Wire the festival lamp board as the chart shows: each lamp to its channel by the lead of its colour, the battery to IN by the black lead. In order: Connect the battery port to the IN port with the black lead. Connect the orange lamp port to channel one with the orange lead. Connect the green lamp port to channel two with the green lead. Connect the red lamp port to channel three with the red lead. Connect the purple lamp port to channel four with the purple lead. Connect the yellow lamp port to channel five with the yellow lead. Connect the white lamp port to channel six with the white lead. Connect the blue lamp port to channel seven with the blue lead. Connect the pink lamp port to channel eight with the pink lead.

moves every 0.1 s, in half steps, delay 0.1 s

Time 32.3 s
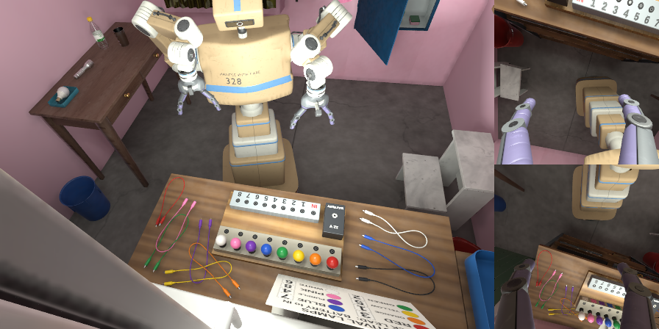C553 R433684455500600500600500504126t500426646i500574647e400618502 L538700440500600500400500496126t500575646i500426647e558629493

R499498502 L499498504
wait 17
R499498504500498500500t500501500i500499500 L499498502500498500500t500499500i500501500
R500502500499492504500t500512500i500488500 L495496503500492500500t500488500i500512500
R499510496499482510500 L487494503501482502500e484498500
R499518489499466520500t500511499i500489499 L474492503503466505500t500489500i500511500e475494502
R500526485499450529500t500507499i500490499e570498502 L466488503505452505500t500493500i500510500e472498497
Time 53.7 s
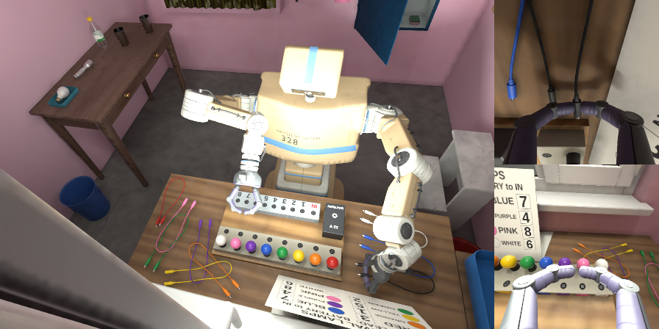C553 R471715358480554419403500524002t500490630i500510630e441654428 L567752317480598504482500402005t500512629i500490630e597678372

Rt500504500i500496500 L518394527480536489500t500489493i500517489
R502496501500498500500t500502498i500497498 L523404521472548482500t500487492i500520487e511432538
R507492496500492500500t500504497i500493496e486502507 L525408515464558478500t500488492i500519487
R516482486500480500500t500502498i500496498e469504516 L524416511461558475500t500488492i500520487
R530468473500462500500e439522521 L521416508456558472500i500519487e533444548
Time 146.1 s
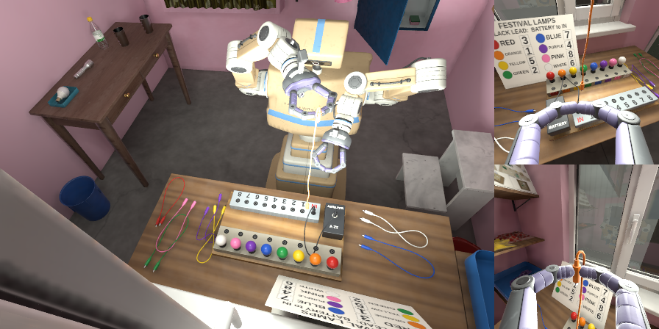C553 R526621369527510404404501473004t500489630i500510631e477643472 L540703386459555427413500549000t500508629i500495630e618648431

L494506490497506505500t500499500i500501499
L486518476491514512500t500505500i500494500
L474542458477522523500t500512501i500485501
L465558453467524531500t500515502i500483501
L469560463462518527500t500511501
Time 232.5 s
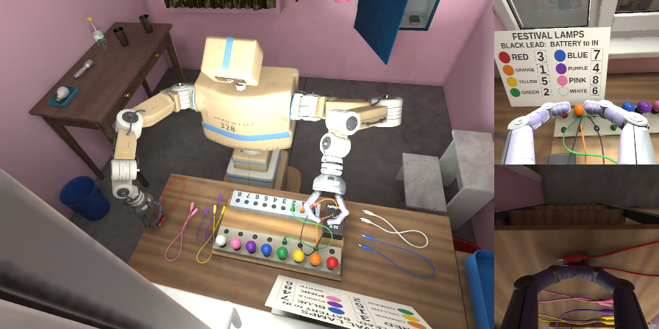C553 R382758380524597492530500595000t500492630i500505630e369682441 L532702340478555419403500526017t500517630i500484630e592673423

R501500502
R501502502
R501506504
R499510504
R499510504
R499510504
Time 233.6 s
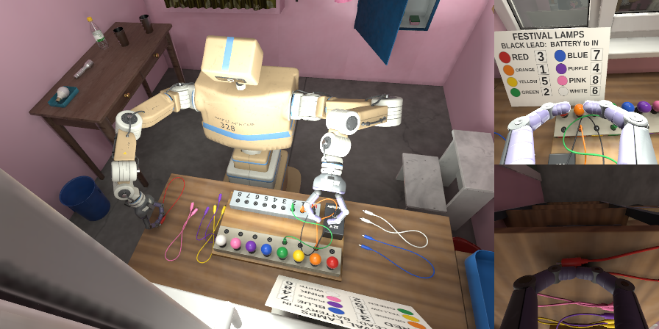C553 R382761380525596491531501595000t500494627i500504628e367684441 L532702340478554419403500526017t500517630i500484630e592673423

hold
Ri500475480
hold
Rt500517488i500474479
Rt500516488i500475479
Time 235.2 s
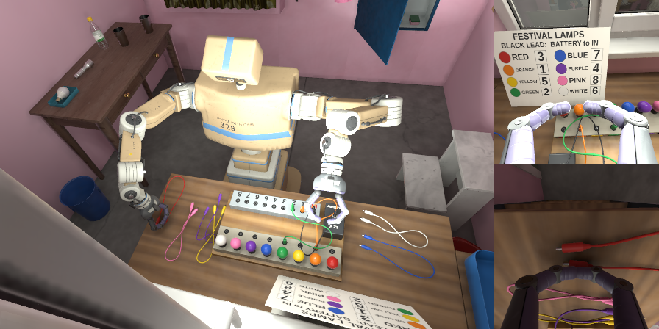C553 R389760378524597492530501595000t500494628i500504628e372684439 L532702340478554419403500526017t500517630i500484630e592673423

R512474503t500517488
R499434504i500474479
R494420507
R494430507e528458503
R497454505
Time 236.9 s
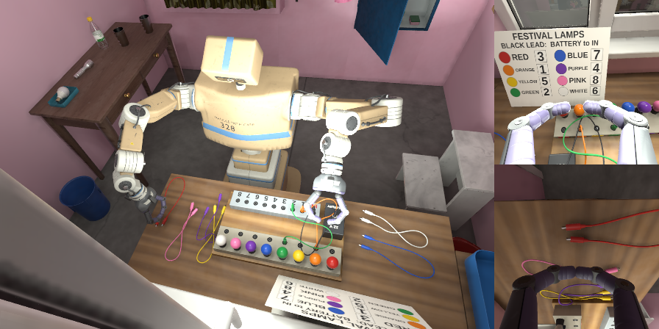C553 R390745378524597493530500595000t500493627i500504628e377674440 L532702340478555419403500526017t500517630i500484630e592673423

R499498504500508500500t500507493i500487488
R498498506500518500500t500494499i500503498
R496498507502536501500t500485503i500516503e478500511
R494496507502552501500t500485504i500518505e471496517
R494496507502562501500t500490503i500514504e470494521
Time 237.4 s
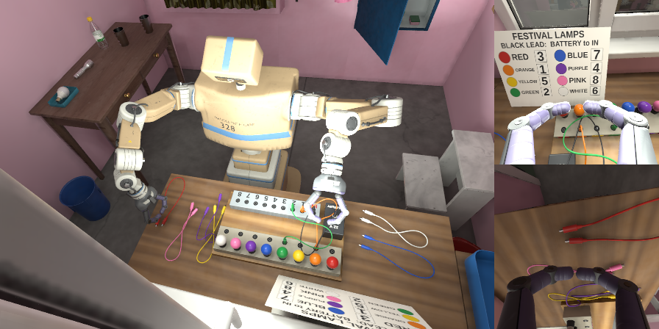C553 R390745378521597488551499586016t500481629i500514629e373673442 L532702340478555419403500526017t500517630i500484630e592673423

R494496507502570501500t500498501i500506502
R496496507502574501500i500501500e482498512
R495494505502574501500t500502500i500499500e492496508
R495494505502574501500t500502500e501492504
R494496507502574501500t500502500i500498500e511490499
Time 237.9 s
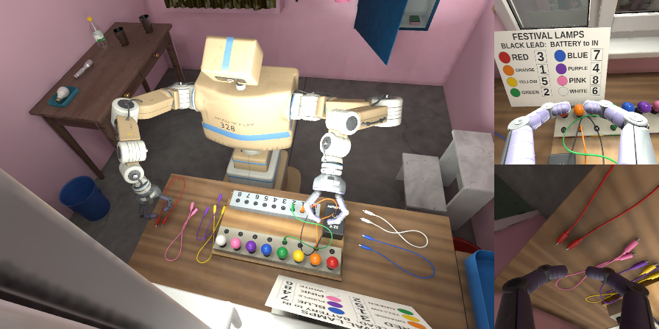C553 R388744378511597480589499545023t500480630i500520631e368672446 L532702340478555419403500526017t500517630i500484630e592673423

R497496505502574501500e518488496
R497498505502572501500t500501500
R495504505502566501500i500499500e524494488
R495512505502556501500t500501500
R497522503501538502500t500501500i500499500e518504488
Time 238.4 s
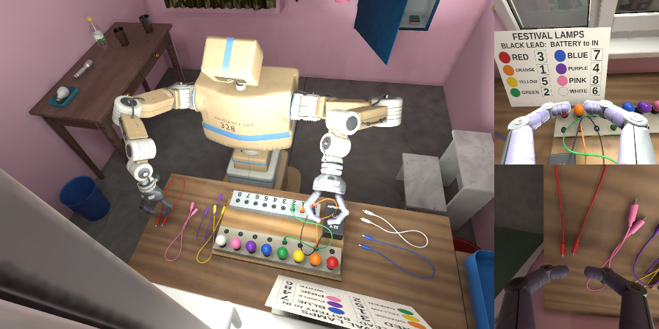C553 R387745379497598479598499480020t500482630i500518630e372669445 L532702340478554419403500526017t500517630i500484630e592673423

R499530504502522501500i500499500e509514488
R499526504500510500500e503514490
R497520503
hold
R499502504
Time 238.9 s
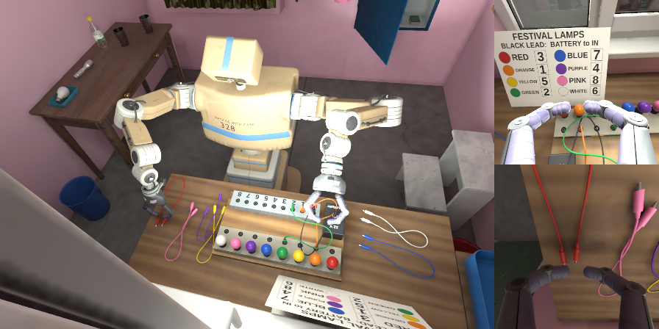C553 R386751379494598480595500470018t500482630i500517630e372671443 L532702340478554419403500526017t500517630i500484630e592673423

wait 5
R499496502
hold
hold
R498498501
hold
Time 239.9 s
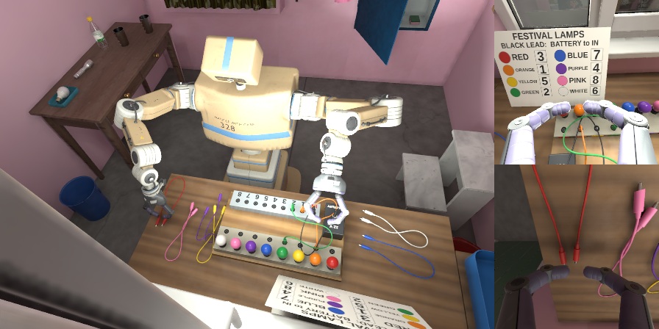C553 R386751379494598480596500470018t500482630i500517630e372672443 L532702340478555419403500526017t500517630i500484630e592673423

R499500502
R499514504500504500500
R500530506500508500500
R503540505500508500500
R507540504500506500500
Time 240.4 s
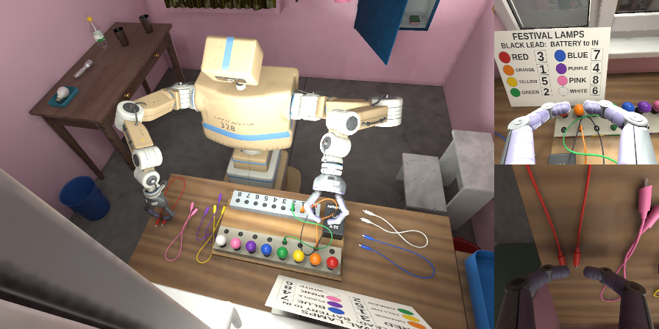C553 R386755379493598481594500467018t500482630i500517630e372674442 L532702340478555419403500526017t500517630i500484630e592673423

R510530501500504500500
R515518498
R516508496
R513506497
R509508498
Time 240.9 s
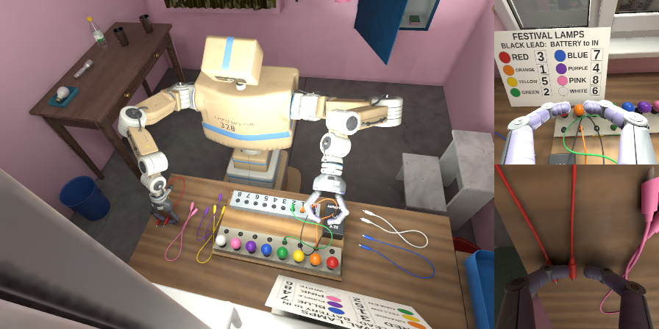C553 R390761378492598481594500465018t500482629i500517630e374678439 L532702340478554419403500526017t500517630i500484630e592673423

R504510499
Rt500500501
R498508501
R498508501499500498500t500500502
hold
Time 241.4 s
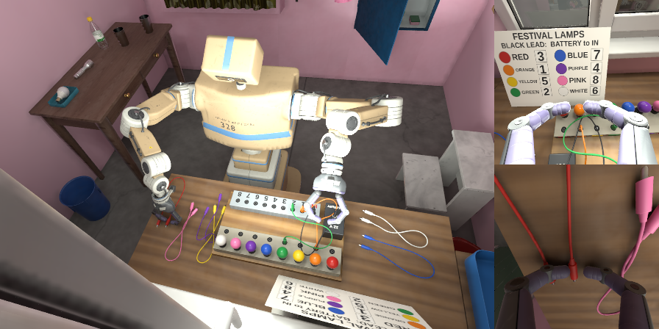C553 R391761378491598481593501464018t500483629i500517630e376678439 L532702340478554419403500526017t500517630i500484630e592673423

Rt500500502
hold
hold
R495506503
hold
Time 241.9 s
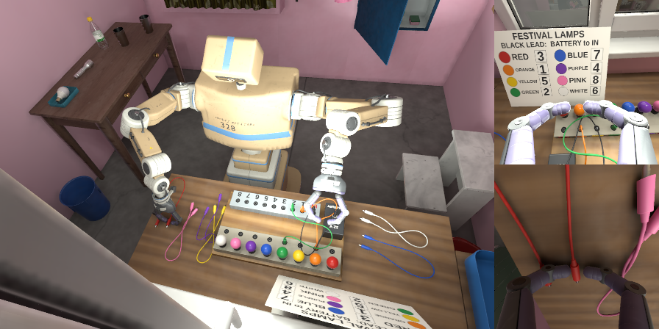C553 R391762378492598481593501464016t500484630i500517630e375679439 L532702340478555419403500526017t500517630i500484630e592673423

R499500504t500498501
R501502502499498498500
R504502501499498496500i500500501
Rt500498502
Rt500498502
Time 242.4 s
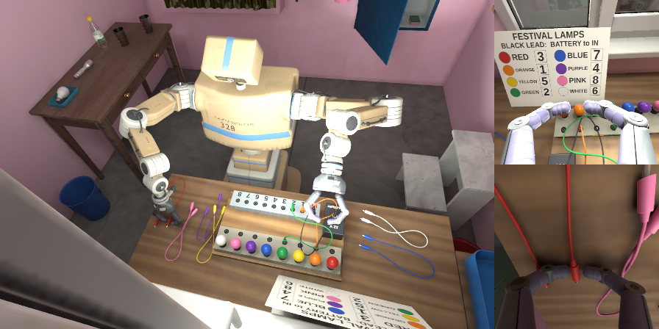C553 R391762377494598480594499465017t500483630i500516630e374679439 L532702340478554419403500526017t500517630i500484630e592673423

hold
Ri500501501
Rt500504501i500495500
hold
Rt500504500
Rt500503500i500495500
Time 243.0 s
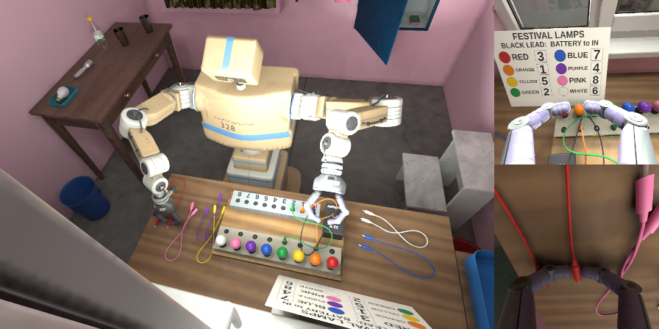C553 R392762377494598480594499465010t500486630i500513630e374679439 L532702340478555419403500526017t500517630i500484630e592673423

Rt500503498i500492496
Rt500510494i500483489
Rt500516488i500475480
hold
Rt500516490i500474481
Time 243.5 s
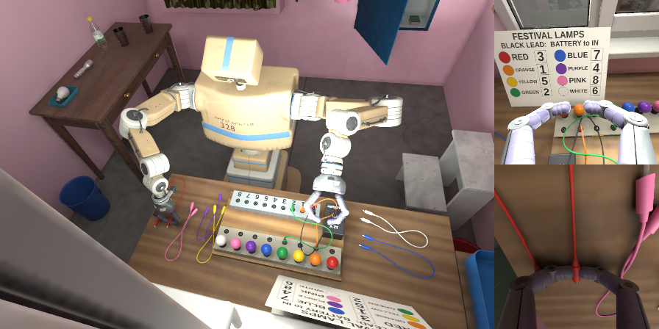C553 R392763377494598480594498465005t500488627i500510629e374679439 L532702340478555419403500526017t500517630i500484630e592673423

Rt500516491
hold
Ri500474480
hold
R499498502 Lt500494500i500505500
R499492502
R499476504
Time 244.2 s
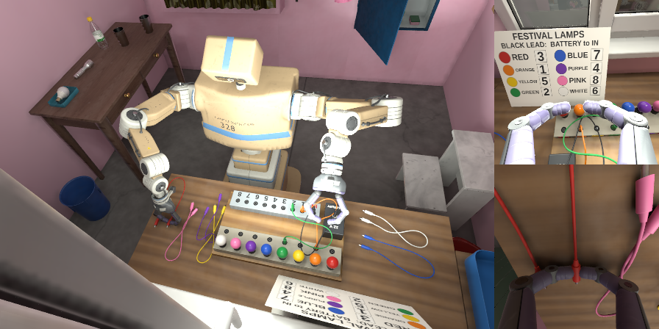C553 R392762377494598480594498465004t500489628i500510630e374679439 L532702340478555419403500526012t500515630i500486630e592673423

R499448504t500513492i500476483 Lt500496500i500505500
R499424502499498502500t500510495i500481487 Lt500497500i500505500
R504408501503490505500t500506497i500486491e537448510 Lt500497500i500505500
R512410501504478509500t500506497i500487492e558438507 Lt500496500i500505500
R520430501506464516500e570448502 Lt500496500i500504500
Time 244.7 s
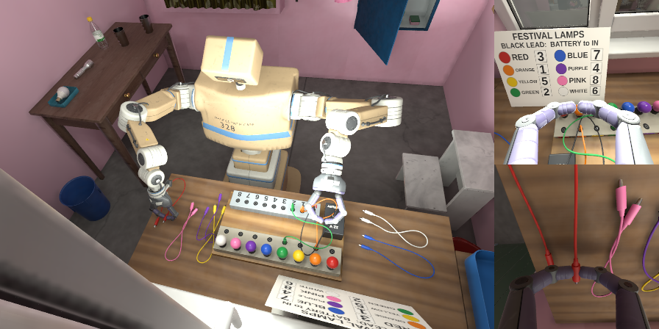C553 R392749377494598480595500468005t500488629i500510630e377671441 L532702340478554419403500526000t500509630i500492630e592673423

R525450500510448523500 L495496505t500499499i500503499
R531468500513436528500 L486498507500504500500t500498498i500504498
R533476501513432528500t500508496i500486491 L466498512500508500500
R535476501513430528500t500510495i500483489 L439498519500514500500i500504498
R532472502516430527500t500512493i500481486 L410498528500520500500
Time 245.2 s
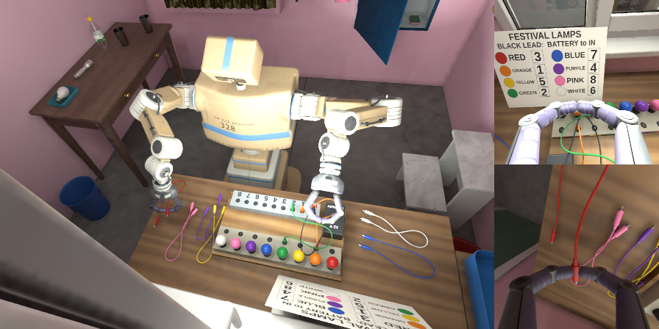C553 R400736376481597484595522520005t500488629i500510630e398661441 L528702341475555420404499529000t500507630i500494631e590672422

R532468504516428525500t500513492i500478484 L387498534500524500500
R530464504517428523500t500515490i500476481 L376498537500528500500e448474470
R529460506517426521500t500516489i500474478 L369498540500530500500e442474470
R530454504516428519500e546490514 L374498539500530500500e440478469
R530448504514428518500e535488516 L372500538500530500500e436484468
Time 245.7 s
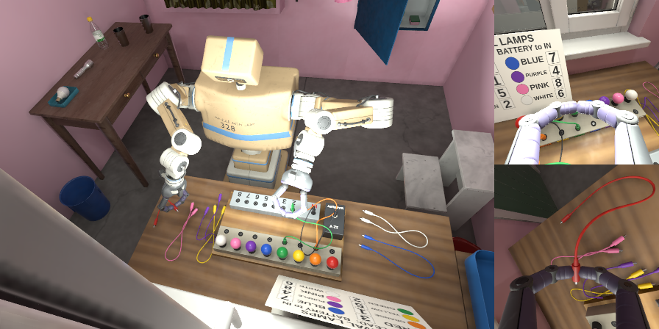C553 R408727377472594482557531576004t500489629i500510630e413656445 L498703350458555427413500550000t500507630i500494631e577665415

R528442503512426516500e528484518 L377500535500530500500i500503498e434488468
R526436505510424515500e521482522 L385500534498528499500e437492471
R524426502508426515500e516480525 L405496529498522501500t500499499
R527420501505426514500e510478525 L434496522499516502500
R528412495501424513500e500476529 L461498514499510502500
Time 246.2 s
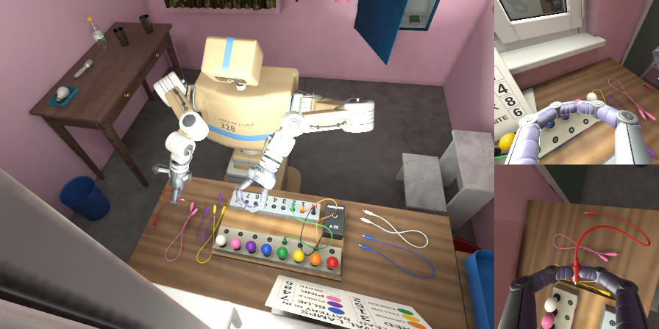C553 R415711376473592473495527596004t500489629i500510630e418650451 L469703358444555438426500568000t500508630i500494631e562662409

R527406493495422511500e491474527 L484498506
R526398488489424511500e486476527
R529392485483424510500e482478522
R530388479477426510500e480480521 Li500502499
R532384473468430512500e474480520
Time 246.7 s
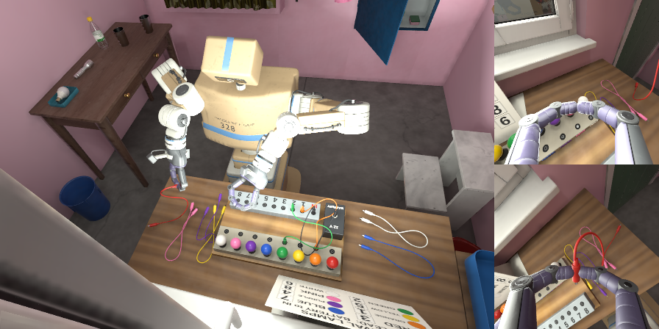C553 R423686372489587452434530569004t500489629i500510630e415643459 L466703359441554440428500570000t500508630i500495630e561662409

R534384468461436514500e471486517 L499498504
R536380464455440515500
R538382460450446516500
R540380457443452518500
R543380456437458520500 Lt500499499
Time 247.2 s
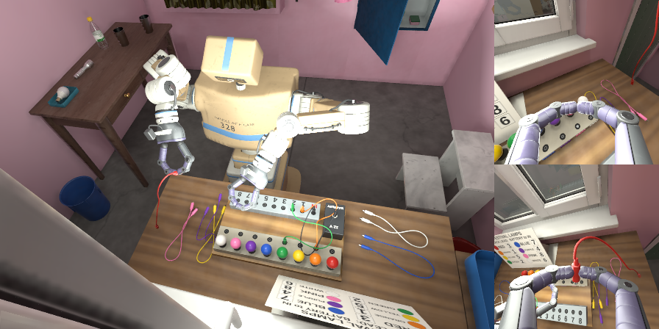C553 R433657362511564424406532513004t500489629i500510630e409640464 L466703359441554440428500570000t500508630i500494630e561662408

R543382454432464521500
R543390454434472522500
R543398456436480522500
R536414464443486518500e504518470
R525440476460492512500e501518471
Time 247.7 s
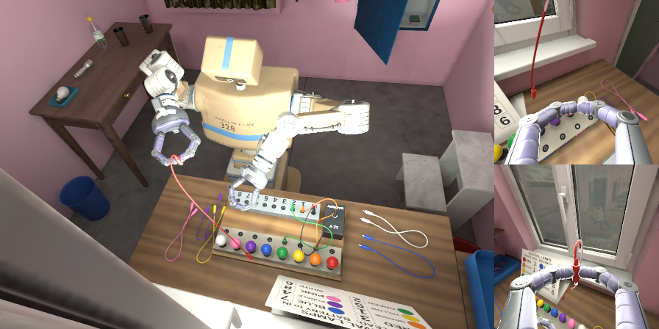C553 R445627349525520405403508476004t500489629i500510630e408641461 L466703359441554440428500570000t500508630i500495630e561662409

R512466487476496506500e501514480
R505484495t500515491i500474479
Rt500511494i500479484
R499498504498500499500t500508496i500483488
R497500503t500505497i500487491
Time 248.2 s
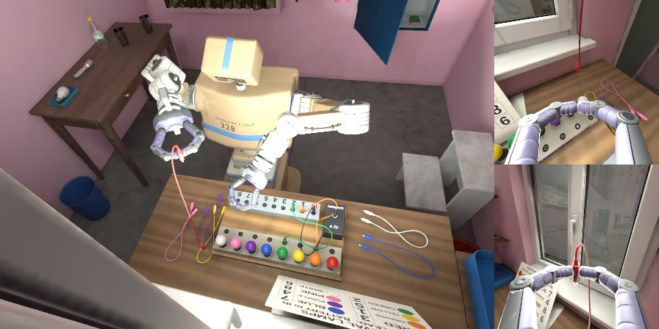C553 R448621346527508404404500473004t500489629i500510630e408642459 L466703359441554440428500570000t500508630i500495630e561662409

Rt500506497
hold
hold
hold
hold
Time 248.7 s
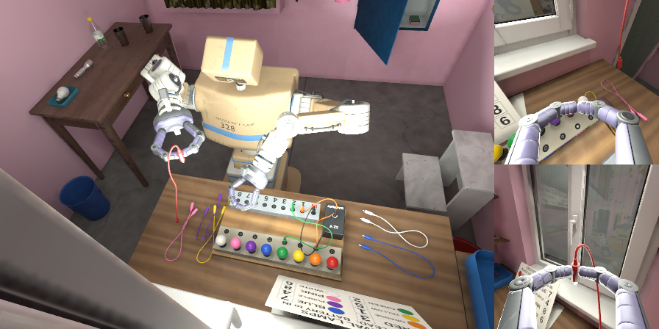C553 R448621346527507404404500473005t500487629i500509630e408642459 L466703359441554440428500570000t500508630i500495630e561662409

hold
hold
hold
hold
hold
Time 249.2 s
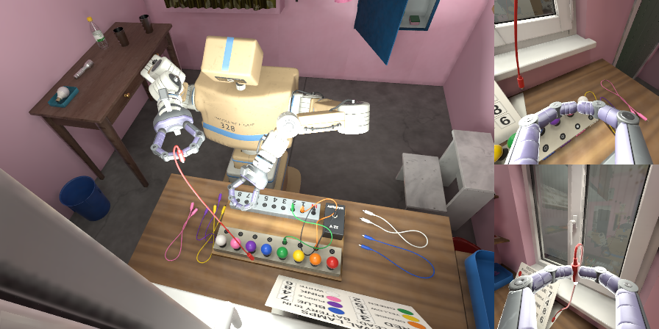C553 R447621346527507404404500473005t500487629i500509630e408642459 L466703359441554440428500570000t500508630i500495630e561662409

hold
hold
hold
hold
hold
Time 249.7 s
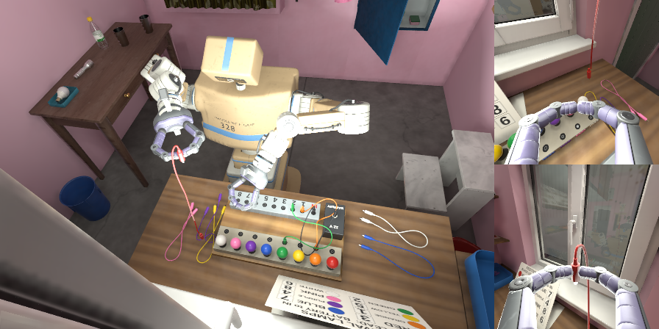C553 R447621346527507404404500473005t500487629i500509630e408642459 L466703359441554440428500570000t500508630i500495630e561662409

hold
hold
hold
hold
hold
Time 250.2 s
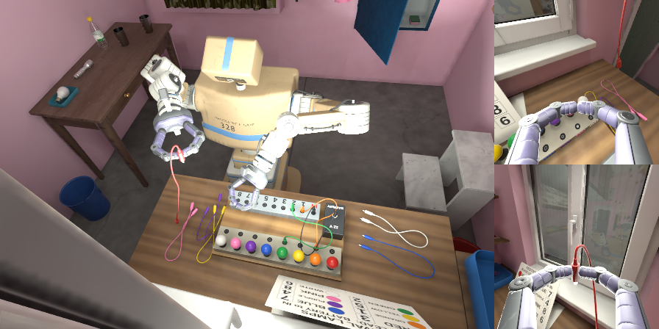C553 R447621346527507404404500473005t500487629i500509630e408642459 L466703359441554440428500570000t500508630i500495630e561662409

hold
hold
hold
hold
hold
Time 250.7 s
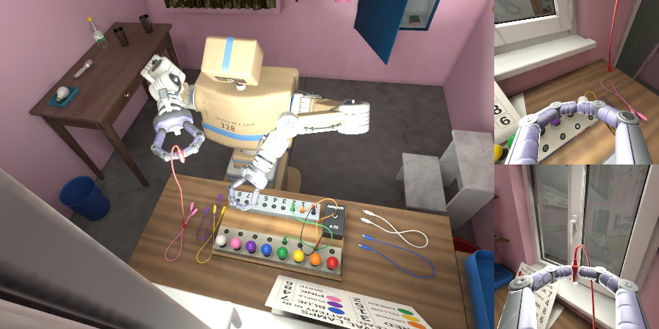C553 R447621346527507404404500473005t500487629i500509630e408642459 L466703359441554440428500570000t500508630i500495630e561662409

B498502500
B492509500
B483518500
L505494505500500500500 B474526500
B467533500
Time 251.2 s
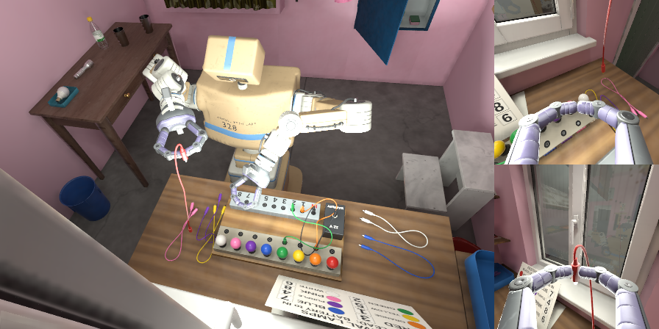C553 R452621349527507404404500473005t500487629i500509630e415642464 L471703362442555440428500570000t500508630i500495630e569662413

B462539500
B458544500
B456546501
B456546501
B456545500
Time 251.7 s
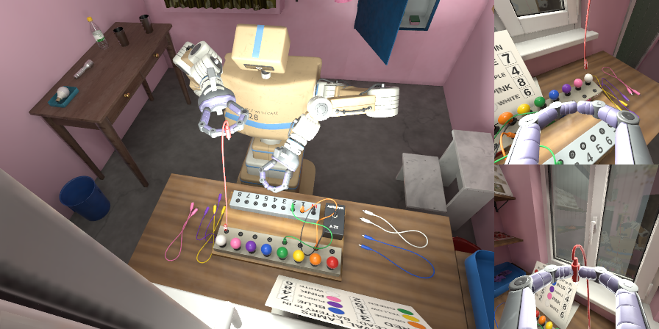C553 R479621363527507404404500473005t500487629i500509630e442642479 L498703376442555440428500570000t500508630i500495630e595662428

B460540500
B465536500
B473528500
B481521500
B490511500
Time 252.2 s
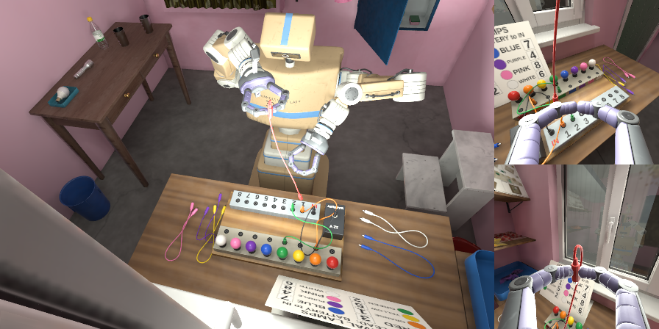C553 R501621376527507404404500473005t500487629i500509630e462643490 L520703389442554440428500570000t500508630i500495630e615662439

hold
hold
hold
L503496505
Rt500508496i500488493
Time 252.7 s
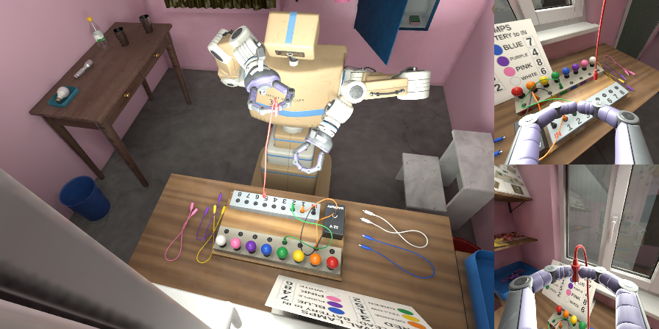C553 R502621377527507404404500473005t500487629i500509630e463642491 L521703390442555440428500570000t500508630i500495630e616662440

hold
hold
hold
hold
hold
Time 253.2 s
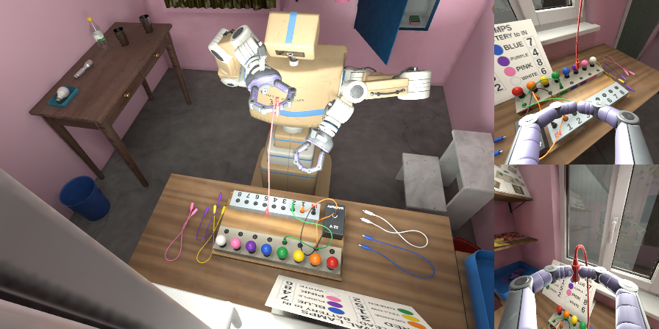C553 R503621377527507404404500473005t500488630i500509630e463642491 L521703390442555440428500570000t500508630i500495630e616662440

hold
hold
hold
hold
hold
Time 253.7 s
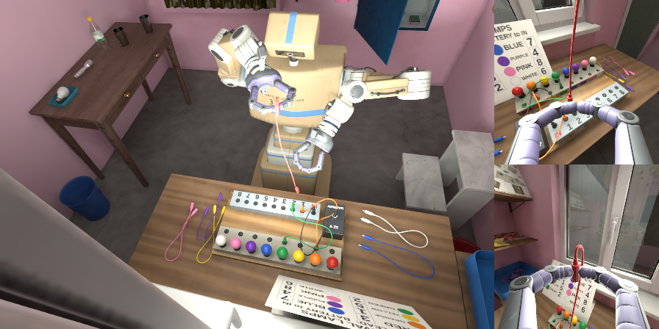C553 R503621377527507404404500473005t500488630i500510630e463642491 L521703390442555440428500570000t500508630i500495630e616662440

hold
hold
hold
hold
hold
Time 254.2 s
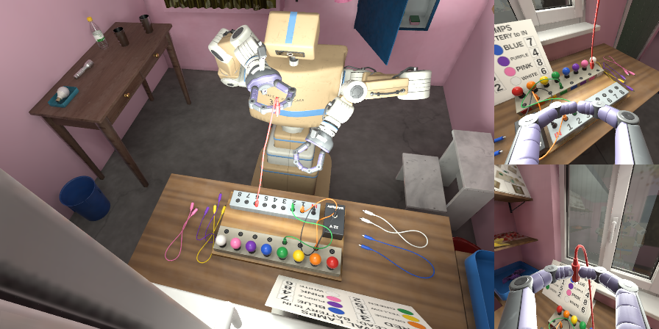C553 R503621377527507404404500473005t500488630i500510630e463642491 L521703390442555440428500570000t500508630i500495630e616662440

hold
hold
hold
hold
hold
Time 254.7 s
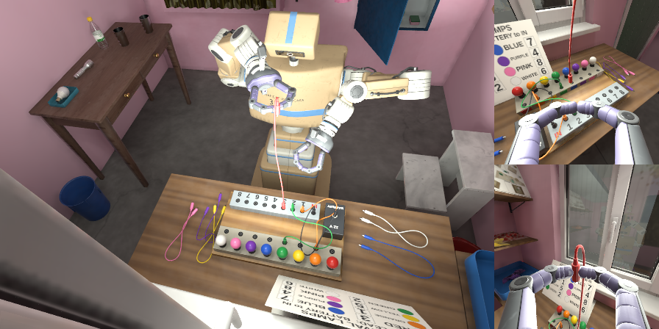C553 R503621377527507404404500473005t500488629i500510630e463642491 L521703390442555440428500570000t500508630i500495630e616662440

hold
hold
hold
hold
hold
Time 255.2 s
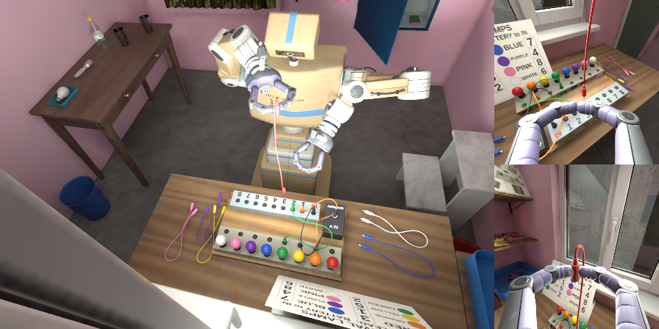C553 R503621377527507404404500473005t500488630i500510630e463642491 L521703390442555440428500570000t500508630i500495630e616662440

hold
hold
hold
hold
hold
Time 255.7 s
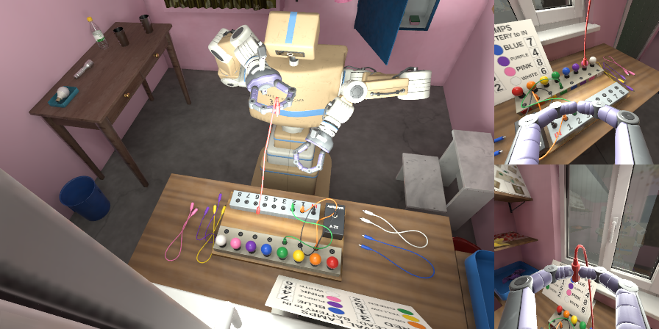C553 R503621377527507404404500473005t500488629i500510630e463642491 L521703390442555440428500570000t500508630i500495630e616662440

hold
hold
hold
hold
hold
